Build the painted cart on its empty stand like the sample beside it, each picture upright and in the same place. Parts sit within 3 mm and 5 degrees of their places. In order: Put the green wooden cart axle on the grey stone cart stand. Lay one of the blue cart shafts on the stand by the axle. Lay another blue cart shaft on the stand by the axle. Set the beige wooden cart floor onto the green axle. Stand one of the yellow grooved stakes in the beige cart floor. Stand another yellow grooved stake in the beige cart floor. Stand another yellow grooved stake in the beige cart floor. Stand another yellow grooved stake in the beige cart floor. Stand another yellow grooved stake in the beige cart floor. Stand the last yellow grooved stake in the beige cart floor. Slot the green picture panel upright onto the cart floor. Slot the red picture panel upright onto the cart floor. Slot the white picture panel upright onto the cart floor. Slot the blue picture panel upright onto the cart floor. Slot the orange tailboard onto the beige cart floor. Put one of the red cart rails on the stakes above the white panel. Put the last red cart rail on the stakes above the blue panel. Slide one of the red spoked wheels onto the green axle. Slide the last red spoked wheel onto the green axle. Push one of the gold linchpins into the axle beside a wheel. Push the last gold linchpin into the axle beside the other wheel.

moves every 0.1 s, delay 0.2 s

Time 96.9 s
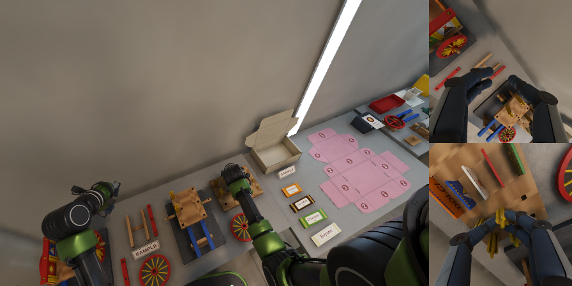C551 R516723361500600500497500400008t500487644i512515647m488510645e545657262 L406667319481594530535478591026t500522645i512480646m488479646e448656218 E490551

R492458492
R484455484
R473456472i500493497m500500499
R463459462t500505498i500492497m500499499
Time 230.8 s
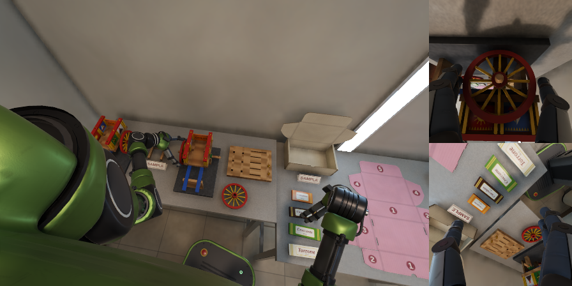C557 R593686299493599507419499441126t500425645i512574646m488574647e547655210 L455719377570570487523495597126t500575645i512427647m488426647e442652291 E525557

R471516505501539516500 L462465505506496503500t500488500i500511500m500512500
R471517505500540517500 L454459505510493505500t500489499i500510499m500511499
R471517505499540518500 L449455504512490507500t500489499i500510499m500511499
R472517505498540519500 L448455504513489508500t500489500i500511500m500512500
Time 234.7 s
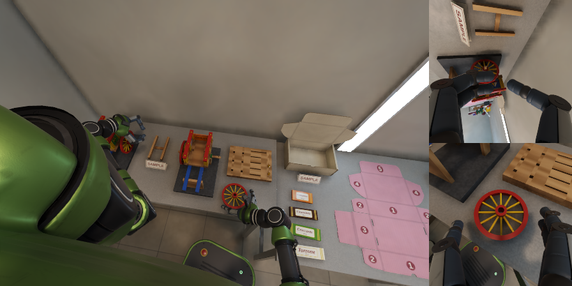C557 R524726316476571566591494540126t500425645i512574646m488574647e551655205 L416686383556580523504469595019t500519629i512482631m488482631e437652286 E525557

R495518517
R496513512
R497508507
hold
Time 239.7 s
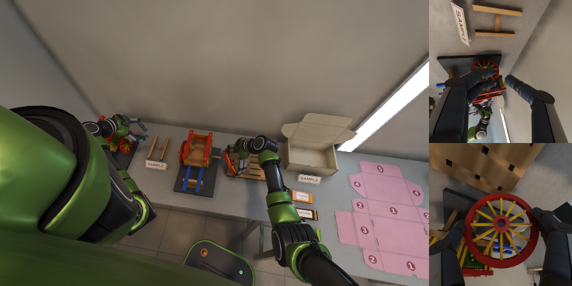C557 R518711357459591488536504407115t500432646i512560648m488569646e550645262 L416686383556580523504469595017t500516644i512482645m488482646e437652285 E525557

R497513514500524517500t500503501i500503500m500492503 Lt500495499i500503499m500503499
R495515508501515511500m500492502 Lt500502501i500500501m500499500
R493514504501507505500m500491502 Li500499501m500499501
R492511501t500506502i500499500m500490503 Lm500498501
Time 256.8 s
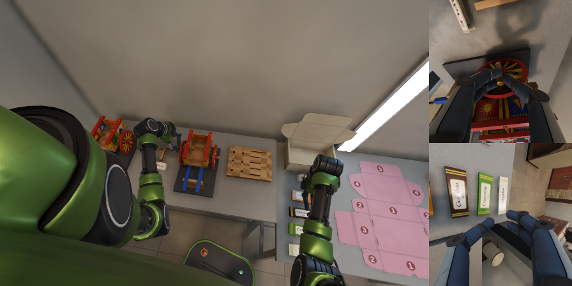C557 R594705299503576435504435424020t500481646i512518646m488518647e561652241 L451707378523597495542494591003t500512646i512495646m488489646e449655280 E525557

L499500499
L498501499
L498502499500499499500
hold
L499501498
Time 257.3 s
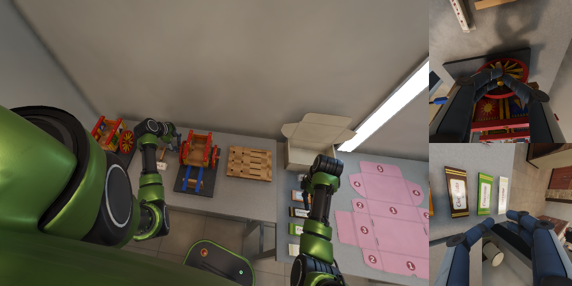C557 R594705299503576435504435424020t500481646i512518646m488518647e561652241 L451708378523597495542494591003t500512646i512495646m488489646e449655279 E525557

L500501498
L501502498
hold
L502501498
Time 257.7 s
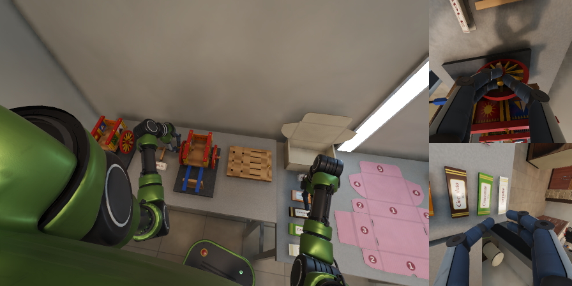C557 R594705299503576435504435424020t500481646i512518646m488518647e561652241 L451708377524597495541494591003t500512646i512495646m488489646e449655279 E525557

L501501498
hold
L500500499
L500500499
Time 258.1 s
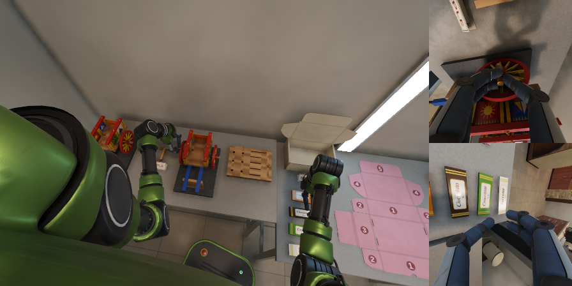C557 R594705299503576435504435424020t500481646i512518646m488518647e561652241 L451709377524597495541494591003t500512646i512495646m488489646e449655279 E525557

L500501499
L500501499
L500501499
hold
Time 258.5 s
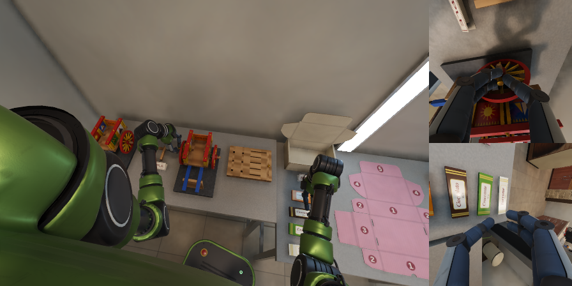C557 R594705299503576435504435424020t500481646i512518646m488518647e561652241 L451710377524597495541494591003t500512646i512495646m488489646e449655279 E525557

hold
hold
L500500499
L500502499
L500505499
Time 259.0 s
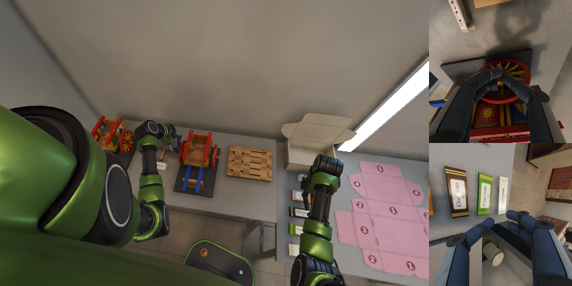C557 R594705299503576435504435424020t500481646i512518646m488518647e561652241 L451710377524597495541494591003t500512646i512495646m488489646e449655279 E525557

L500507499m500503499
L500506499t500499500m500501500
L500505499t500501500i500499500m500499500
Lt500502500i500497500m500498500
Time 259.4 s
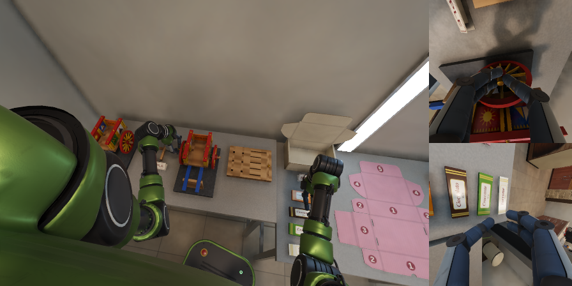C557 R594705299503576435504435424020t500481646i512518646m488518647e561652241 L451712377524597495541494591003t500512646i512495646m488489646e449655279 E525557

Lt500504500i500496500m500497500
Lt500505500i500495500m500496500
Li500492501
Li500493501
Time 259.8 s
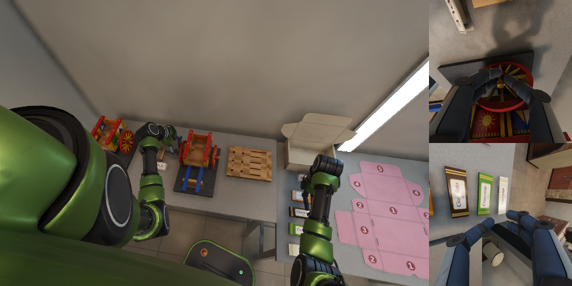C557 R594705299503576435504435424020t500481646i512518646m488518647e561652241 L451713377524597495541494591008t500515646i512492645m488487647e449655279 E525557

hold
Li500497500m500499500
L499499499
L498501499500503500500i500499500
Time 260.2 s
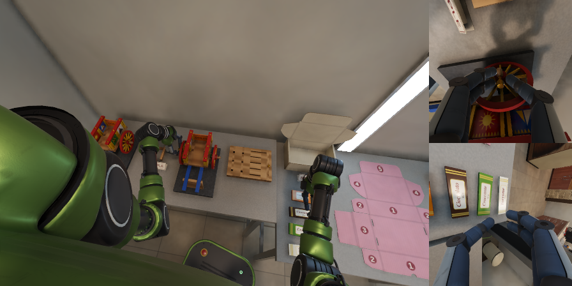C557 R594705299503576435504435424020t500481646i512518646m488518647e561652241 L451713377524597495541494591016t500518646i512485646m488484647e449655279 E525557

L496504500500506500500
L496508500500508500500
L497511500500508500500
L498511499
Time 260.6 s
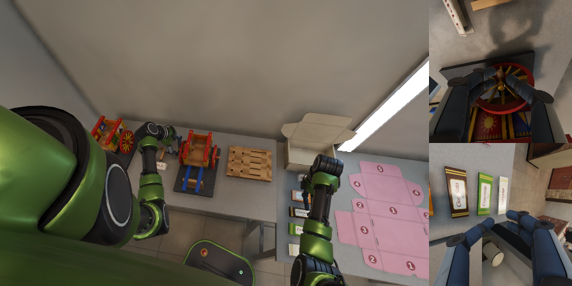C557 R594705299503576435504435424020t500481646i512518646m488518647e561652241 L450715378524597494546494588017t500518646i512484646m488484647e448654281 E525557

L500508499
L501504498
hold
L502500498
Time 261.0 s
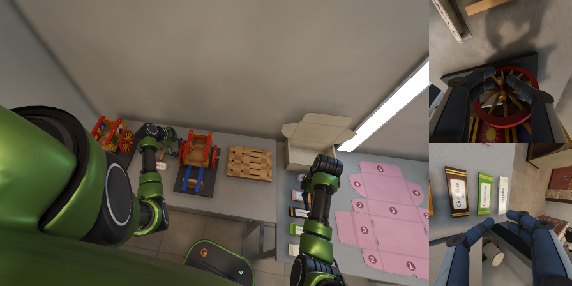C557 R594705299503576435504435424020t500481646i512518646m488518647e561652241 L450718377523597493550494586017t500518646i512484646m488484647e448654282 E525557

hold
L502500499
hold
hold
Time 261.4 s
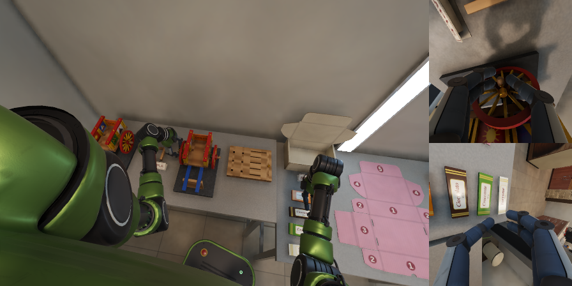C557 R594705299503576435504435424020t500481646i512518646m488518647e561652241 L450718377523597493550494586017t500518646i512484646m488484647e448654282 E525557

hold
hold
hold
R499500501501495499500 L500497499
R498500503502488499500 L499496499
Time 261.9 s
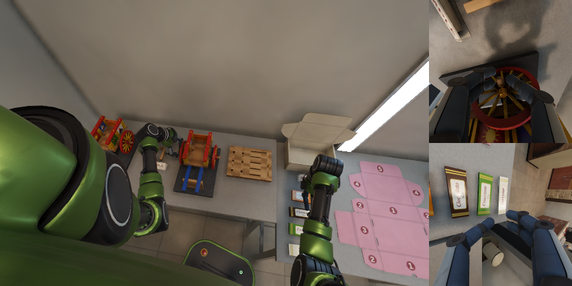C557 R594705299503576435504435424020t500481646i512518646m488518647e561652241 L451718377523597493550494586017t500518646i512484646m488484647e448654282 E525557

R495501506503477499500 L498493499500499500500
R493501509504468499500 L497490499500497500500
R491502511504460499500 L499488499500495500500
R491502513504456499500 L502488499501493500500
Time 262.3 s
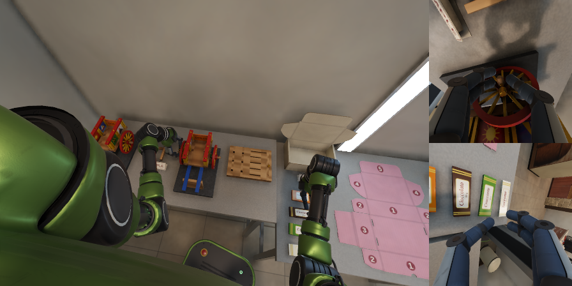C557 R593706300512577438514437424020t500481646i512518646m488518647e559653240 L450717377523597493550494587017t500518646i512484646m488484647e448654282 E525557

R491502513504455499500 L504491498501494500500
R492502513504455500500 L504494498500495500500
R492503513502455500500 L503497499500497500500
R492503513501454499500
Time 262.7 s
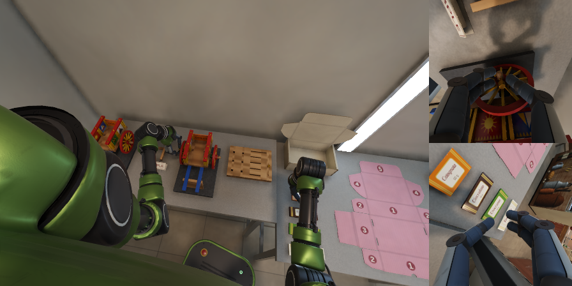C557 R591706306542579456549439437020t500481646i512518646m488518647e556654235 L451714377524597495544494590017t500518646i512484646m488484647e449654280 E525557

R492503514501454499500
R492503514500454499500
R493502514499455498500
R493503514498455498500
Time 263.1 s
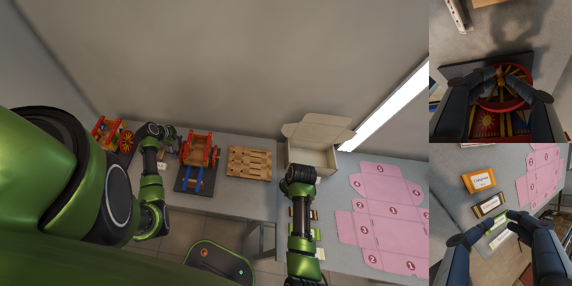C557 R589708311559580486575440472020t500481646i512518646m488518647e553655229 L451713377524597496541494591017t500518646i512484646m488484647e449655279 E525557

R493503514498454497500
R494503515497454497500
R494503515497454497500
R494503516496455496500
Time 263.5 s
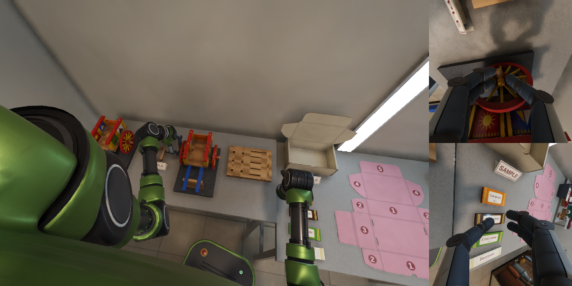C557 R586709318560578519576438517020t500481646i512518646m488518647e553655225 L451713377524597496541494591017t500518646i512484646m488484647e449655280 E525557

R493503516495455495500
R494503517495455494500
R494502517495455493500
R494503517495455493500
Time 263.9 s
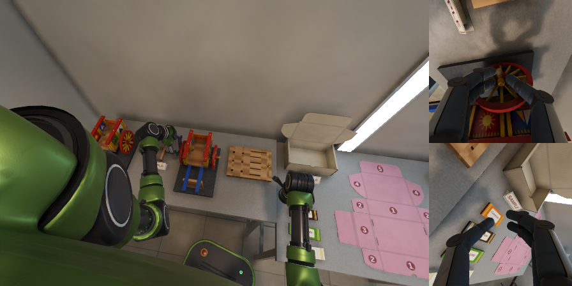C557 R584710324545577545552436557020t500481646i512518646m488518647e552655224 L451713377524597496541494591017t500518646i512484646m488484647e449655280 E525557

R494502517495455492500
R494502517494455491500
R494502517494455489500
R494503517495456489500
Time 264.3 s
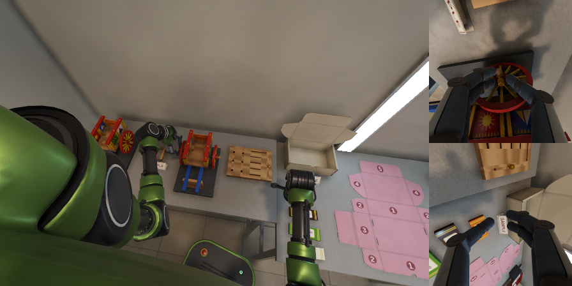C557 R581711331523578559508438578020t500481646i512518646m488518647e553655227 L451713377524597496541494591017t500518646i512484646m488484647e449655279 E525557

R494503518495456488500
R494503517496456488500
R494502518496456487500
R493502517496457486500
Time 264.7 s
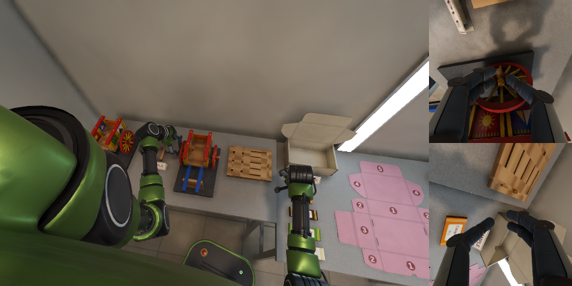C557 R579712338500580560458446573020t500481646i512518646m488518647e554655232 L451713377524597496541494591017t500518646i512484646m488484647e449655279 E525557

R493502517496457486500
R493502517497457485500
R494501518497457485500
R494502517497457485500
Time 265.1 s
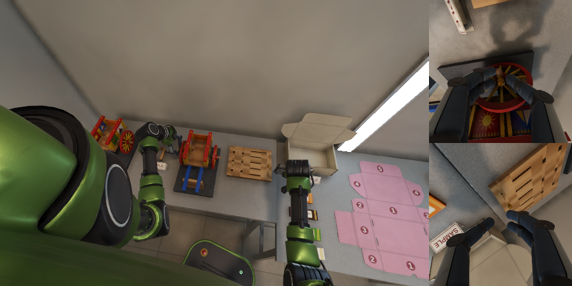C557 R576713344483585550418460541020t500481646i512518646m488518647e555653238 L451713377524597496541494591017t500518646i512484646m488484647e449655279 E525557

R493501518498457485500
R493502517498457485500
R493501517499457484500
R493502516499457484500
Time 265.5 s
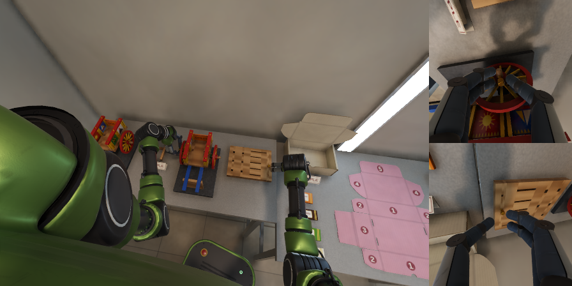C557 R573714351476590536403477493020t500481646i512518646m488518647e556652244 L451713377524597496541494591017t500518646i512484646m488484647e449655279 E525557

R493502516499459485500
R494502515499461486500
R495501512499470489500
R497500508500479492500
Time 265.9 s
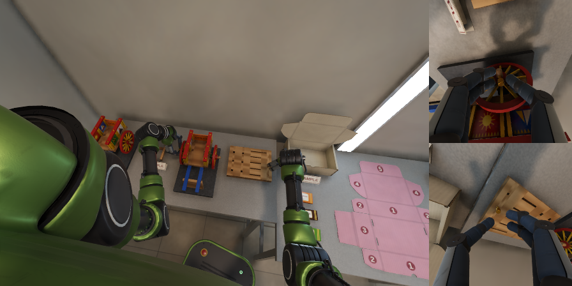C557 R571715357479595521417494445020t500481646i512518646m488518647e556650250 L451713377524597496541494591017t500518646i512484646m488484647e449655279 E525557

R498499504500489496500
R499499501500495498500
hold
R500500498
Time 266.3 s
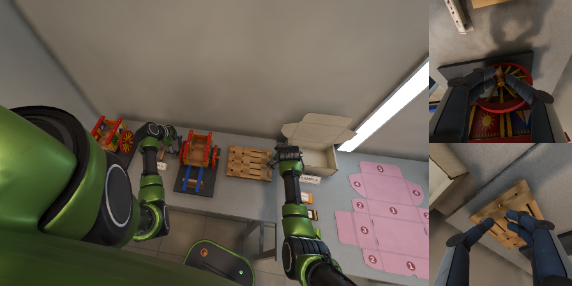C557 R569716361484598515437502423020t500481646i512518646m488518647e556649253 L451713377524597496541494591017t500518646i512484646m488484647e449655279 E525557

hold
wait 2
R501499498
R502499497
hold
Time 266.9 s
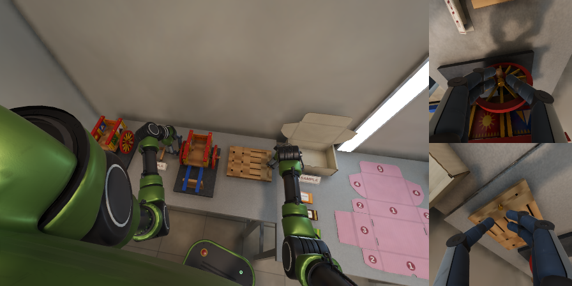C557 R569716361485598514438502422020t500481646i512518646m488518647e556649254 L451713377524597496541494591017t500518646i512484646m488484647e449655279 E525557

hold
R500499499
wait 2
R500504499
R500509499
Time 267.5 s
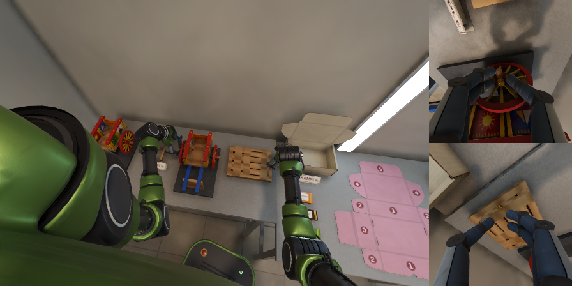C557 R570716360485598514438502422020t500481646i512518646m488518647e556649253 L451713377524597496541494591017t500518646i512484646m488484647e449655279 E525557

R500518500
R501525500
R501528500
R501526499501500500500
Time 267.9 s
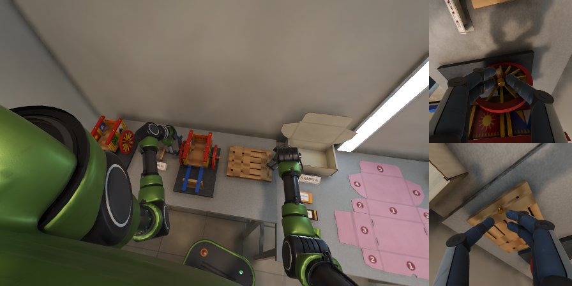C557 R569720360485598514438501422020t500481646i512518646m488518647e556648254 L451713377524597496541494591017t500518646i512484646m488484647e449655279 E525557

R500519499
R500511498
R500504499
hold
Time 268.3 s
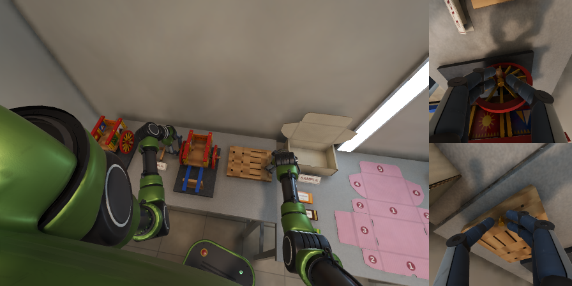C557 R570729360485598514438502422020t500481646i512518646m488518647e556647257 L451713377524597496541494591017t500518646i512484646m488484647e449655279 E525557

hold
Rt500505500i500496500m500496500
Rt500506500i500495500m500495500
Rt500506500i500495500m500495500
Rt500506500i500495500m500495500
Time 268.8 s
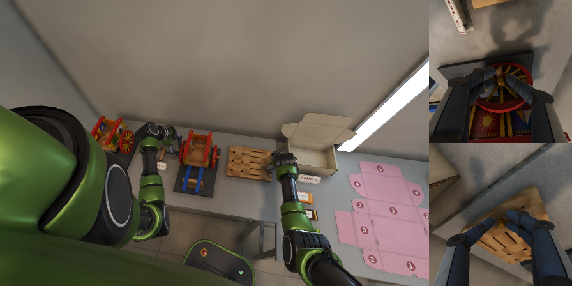C557 R570730361485598515438502422016t500483646i512516647m488517647e557647257 L451713377524597496541494591017t500518646i512484646m488484647e449655279 E525557

Rt500506500i500495500m500495500
Rt500506500i500495500m500495500
Rt500500499i500495500m500500499
Ri500495500
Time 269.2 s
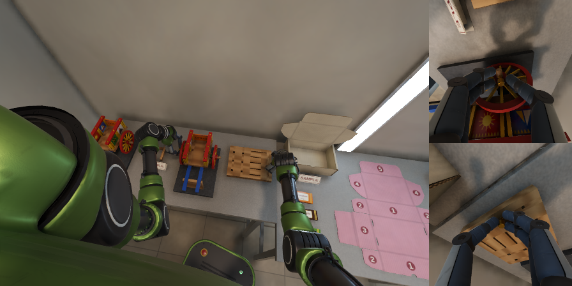C557 R570730361485598515438502422006t500489646i512511647m488513647e557647257 L451713377524597496541494591017t500518646i512484646m488484647e449655279 E525557

Rt500505498i500499499m500495498
Rt500509497i500498498m500493498
Rt500510497i500498498m500492498
Rt500507497m500491497
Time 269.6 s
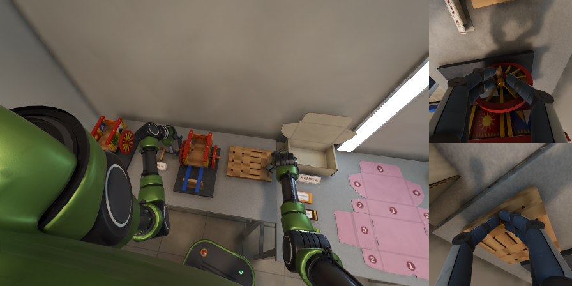C557 R570730361485598515438502422003t500489645i512506646m488513647e557647257 L451713377524597496541494591017t500518646i512484646m488484647e449655279 E525557

Rt500506498m500490497
hold
hold
R500497499
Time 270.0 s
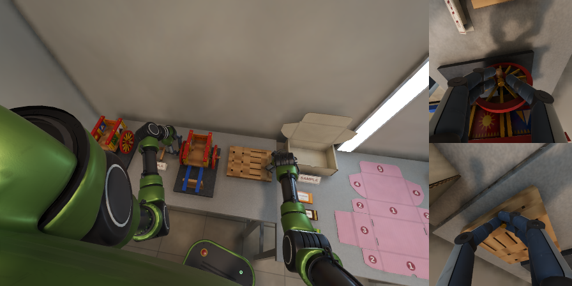C557 R570730361485598515438502422000t500493645i512505645m488514648e557647257 L451713377524597496541494591017t500518646i512484646m488484647e449655279 E525557

R500493499
R500485499
R500477498
R496468499500498500500
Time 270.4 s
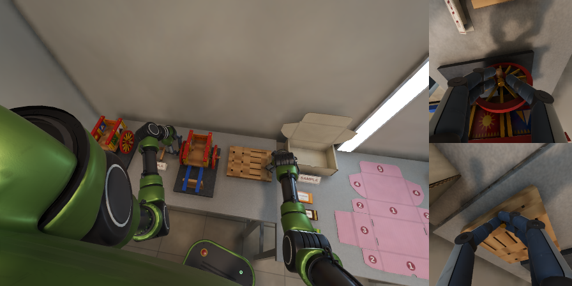C557 R570729361485598515438502422000t500492645i512505645m488513648e557647257 L451713377524597496541494591017t500518646i512484646m488484647e449655279 E525557

R489464500499496500500
R471466503499490501500
R453471505498485501500
R437477507498479501500
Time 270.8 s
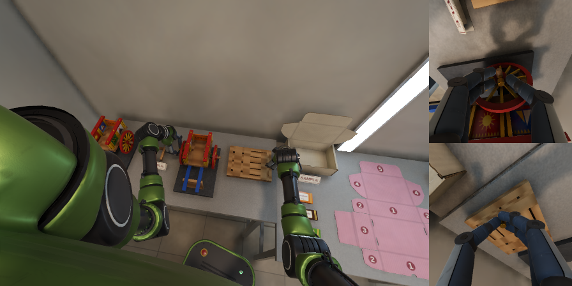C557 R568719361485598514439502421000t500492645i512505645m488513648e556648254 L451713377524597496541494591017t500518646i512484646m488484647e449655279 E525557

R428480508497476501500
R424482508497475501500
R423482508497475502500
R427483508497476502500
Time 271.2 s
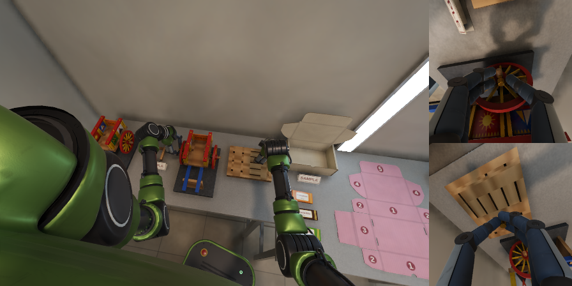C557 R548710363481598508458499409000t500492645i512505645m488513648e551648257 L451713377524597496541494591017t500518646i512484646m488484647e449655279 E525557

R433484507498478501500
R442487506498482501500
R452491504498486501500
R463496503499491501500
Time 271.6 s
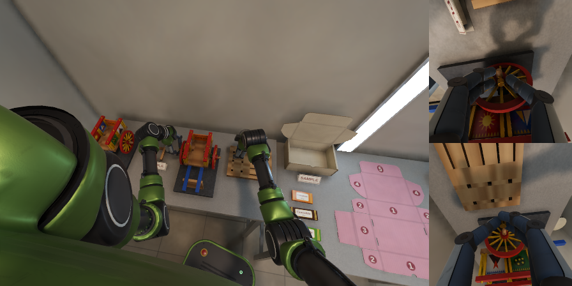C557 R522705367479598498487495401000t500492645i512505645m488513648e544643264 L451713377524597496541494591017t500518646i512484646m488484647e449655279 E525557

R472501502500494500500
R481505501
R488507501
R494507500
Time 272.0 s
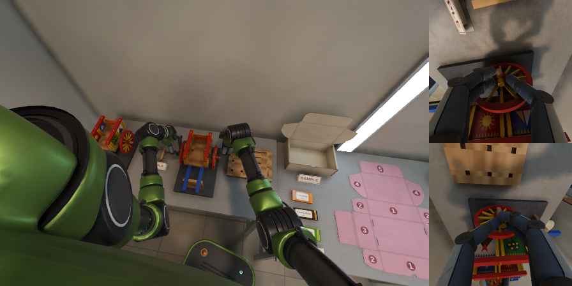C557 R506703368480598494501494400000t500492645i512505645m488513648e538638271 L451713377524597496541494591017t500518646i512484646m488484647e449655279 E525557

R498506500t500505498m500490496
R500505499
hold
R500501498
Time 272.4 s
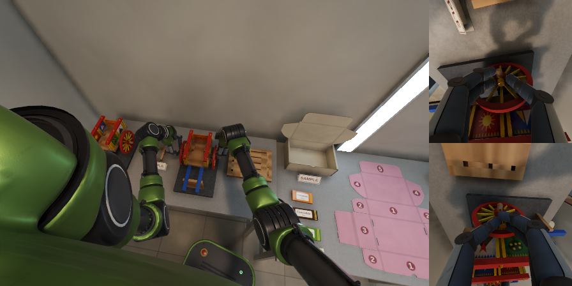C557 R504706369480598494502494400000t500492645i512505645m488513648e537638272 L451713377524597496541494591017t500518646i512484646m488484647e449655279 E525557

hold
hold
hold
R502500499
R503501499501500500500
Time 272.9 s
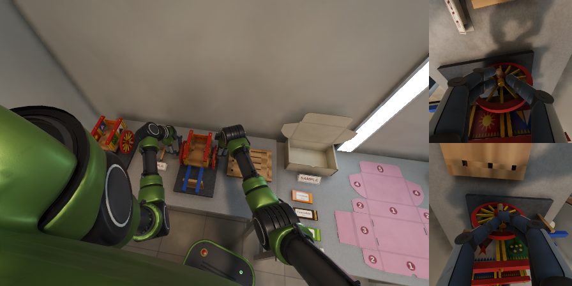C557 R503707369480598494502494400000t500492645i512505645m488513648e537637272 L451713377524597496541494591017t500518646i512484646m488484647e449655279 E525557

R503502499502501500500
R502503499503501500500
R501502499
R500501499
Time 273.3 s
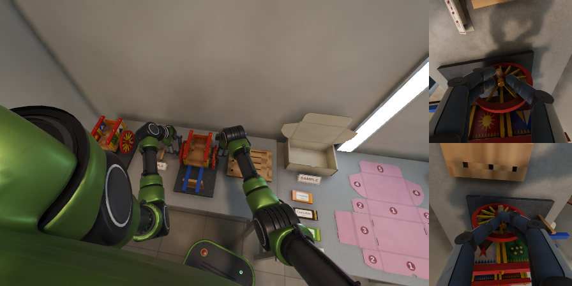C557 R504708369480598495501495400000t500492645i512505645m488513648e538638271 L451713377524597496541494591017t500518646i512484646m488484647e449655279 E525557

R500501499
R499501499
R499501498
hold
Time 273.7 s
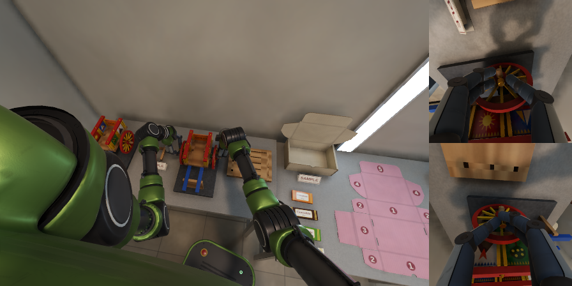C557 R504709369480598496501497400000t500492645i512505645m488513648e538638271 L451713377524597496541494591017t500518646i512484646m488484647e449655279 E525557

R500500498
hold
R501500499
R501500499
R501501499
